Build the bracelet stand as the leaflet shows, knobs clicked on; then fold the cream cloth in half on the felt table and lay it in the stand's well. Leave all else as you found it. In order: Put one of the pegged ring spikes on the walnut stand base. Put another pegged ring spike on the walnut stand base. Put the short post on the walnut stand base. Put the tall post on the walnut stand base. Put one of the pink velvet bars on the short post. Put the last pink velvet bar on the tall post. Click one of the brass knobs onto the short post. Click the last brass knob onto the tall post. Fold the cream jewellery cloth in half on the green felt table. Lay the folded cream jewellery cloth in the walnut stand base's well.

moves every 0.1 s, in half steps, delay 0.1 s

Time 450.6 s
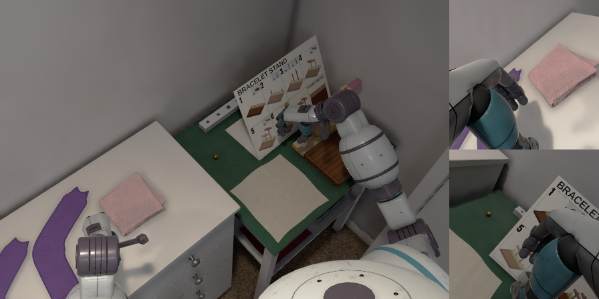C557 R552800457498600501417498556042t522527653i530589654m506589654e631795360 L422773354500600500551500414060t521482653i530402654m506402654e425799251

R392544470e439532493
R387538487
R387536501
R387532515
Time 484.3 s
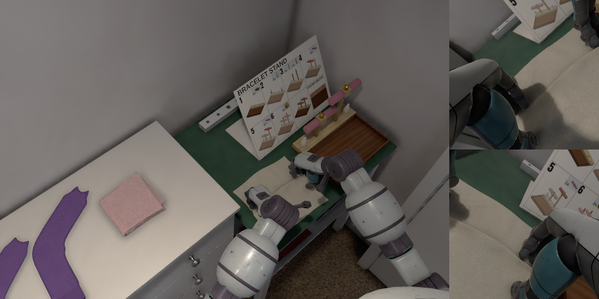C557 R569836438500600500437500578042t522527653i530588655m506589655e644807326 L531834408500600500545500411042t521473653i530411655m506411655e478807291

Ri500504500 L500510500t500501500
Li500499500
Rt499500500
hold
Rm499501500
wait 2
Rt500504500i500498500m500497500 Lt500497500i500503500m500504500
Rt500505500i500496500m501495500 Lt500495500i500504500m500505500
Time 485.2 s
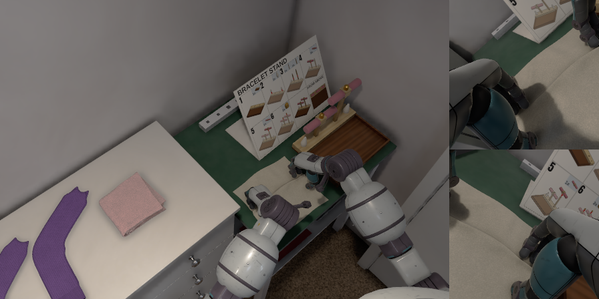C557 R569836438500600499437501578042t522527653i530590654m505589654e644807327 L531834408500600500545500411042t521473653i530411654m506411655e478807291

Lm500505500
Rt500506500i500495500m500495500 Lt500495500i500505500m500505500
Rt500505500i500495500m500495500 Lt500495500i500505500m500505500
Rt500505500i500494500m500495500 Lt500495500i500506500m500505500
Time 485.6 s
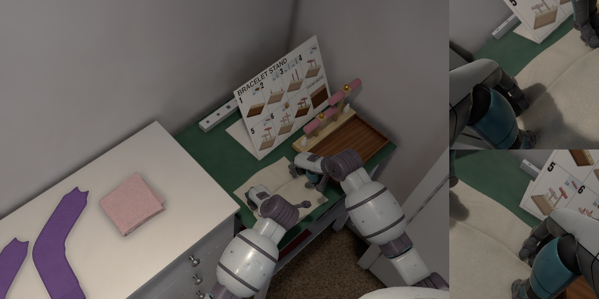C557 R569836438500600499437501578034t522531654i530588655m506583654e644807327 L530834408500600500545500411034t521469653i530412655m506418655e478807291

Rt500506500i500499500m500495500 Lt500495500i500507500m500505500
Rt500505500m500495500 Lt500494500m500505500
Rt500506499m500495500 Lt500495500i500509499m500506500
Rt500506499m500495500 Lt500495500i500510499m500506500
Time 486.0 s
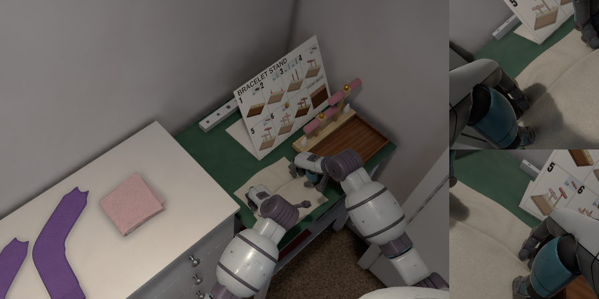C557 R569836438500600499437501578027t522535654i530589655m506577655e644807327 L530834408500600501545501411024t521464654i530414656m506424655e478807291

Rt500506499m500495500 L500512497496502499500t500495500i500505499m500506500
Rt500504500m500495500 Lt500495500m500506500
Rm500495500 L501512496t500495500m500506500
Rt499503500m500494500 Lt500495499m500506499
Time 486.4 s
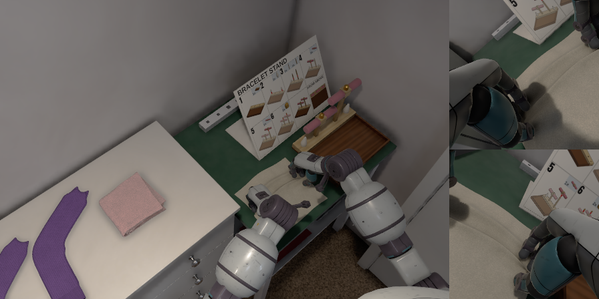C557 R568836438500600500437500578019t522541653i530588655m506572655e644807326 L530834408500600501545501411015t522458654i530415656m506431655e477807291

Rt499504500m500499500 Lt500494499m500506499
Rt500504500m500499499 Lt500495500m500506499
Rt500504500 Lm500505500
Rt500505500 Lt500497500
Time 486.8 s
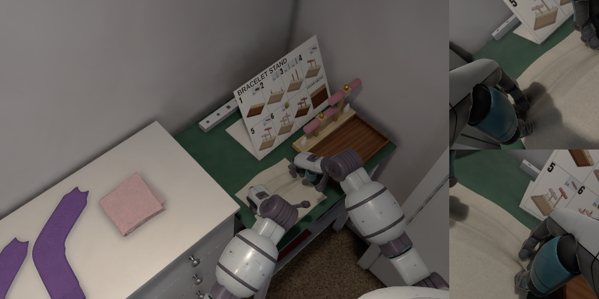C557 R568836438500600500437500578015t521544653i530588655m506571655e644807327 L530834408500600501545501411006t522452653i530415655m506437655e477807291

Rt500505500 Lt500496500
Rt500505500 Lt500495500m500501500
Rt500504498i500496499m500498499
Rt501510496i500491498m500496498 Lt500496500
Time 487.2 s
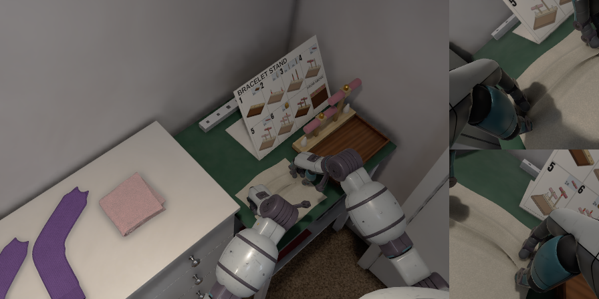C557 R569835438501600499437501578012t522546654i530588655m506571654e644807327 L530834408500600500545500411001t522449654i530417655m506438655e477807291

Rt501516494i500488497m500494498 Lt500494498i500507499m500503499
Rt501516495i500490498 Lt501488495i500511497m501506497
Rm500497499 Lt501484493i500513496m501507496
Lm501506497
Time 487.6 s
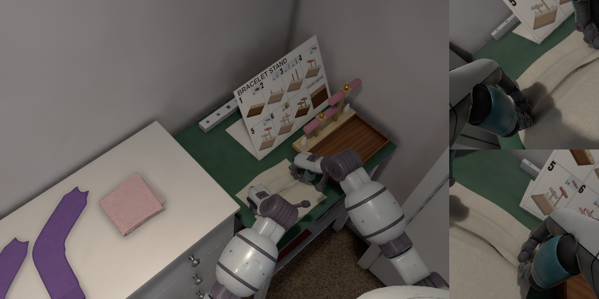C557 R568836438500600499437501578000t523561649i530578653m506566653e644807327 L530834408500600500545500411000t523440651i530425653m506439654e477807291

Ri500496499m500497499 Lt500491496
Rt499487504i500505502m500503502
Rt499491504i500502502m500499502
R500500500500500500500t499494504i500500502m500498502 L500500500500500500500
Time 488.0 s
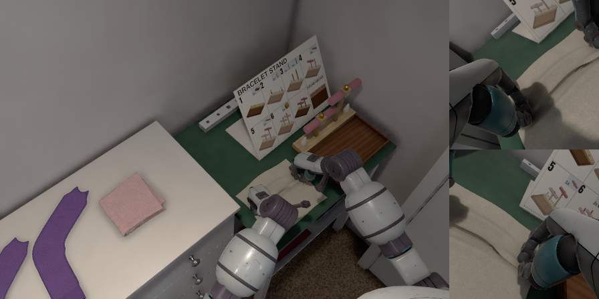C557 R569836438500600499437501578000t523556651i530578653m506566653e644807327 L530834408500600500545500411000t524439650i530425653m506441653e477807291

Rt499500501i500498501m500496501
Rt500504500i500495500m500495500
Ri500494500
Ri500494500 L500502500
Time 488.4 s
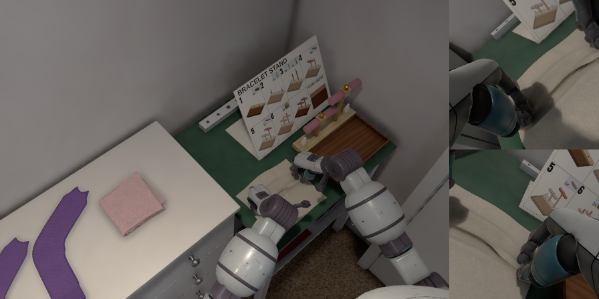C557 R568835438500600500437500578000t522553654i530575655m505563655e644807327 L530834408500600500545500411000t524440650i530425653m506441653e477807291

Ri500494500
Ri500493499
R503506500i500493499
R503508500i500493499 L500506500
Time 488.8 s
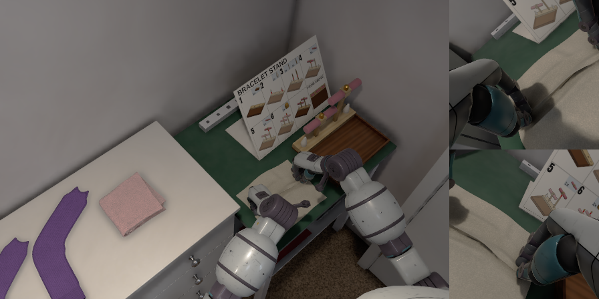C557 R568835438500600500437500578000t522554654i530570655m505562655e644807327 L530834408500600500545500411000t524440650i530425653m506441653e477807291

R501510499i500493499
Ri500492499
Rt500505498i499494498m501497499
Rt501512496i499491496m501495498
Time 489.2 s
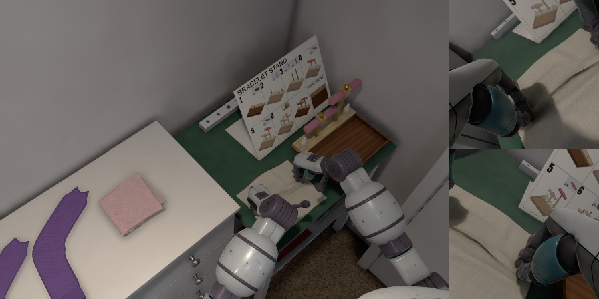C557 R568835439500600500437500578000t521553654i530567656m506561655e644807327 L530834408500600500545500411000t524440650i530425653m506441653e478807291

Rt502519493i499487494m501494497
Rm500495497
hold
hold
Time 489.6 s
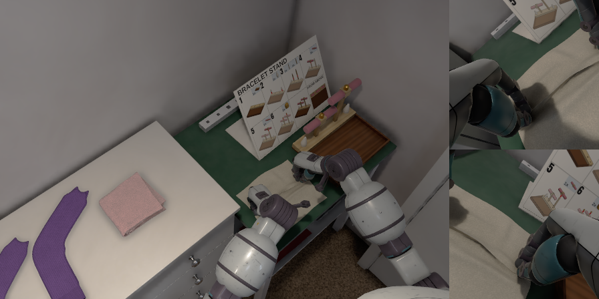C557 R568836439500600500438500578000t521556653i530567655m505560654e644807327 L530834408500600500545500411000t524439650i530425653m506441653e478807291

hold
R503498497 L501494499
R501488496497500497500 L504484499
R501476496 L506472500
R500466497499498499500 L504466501
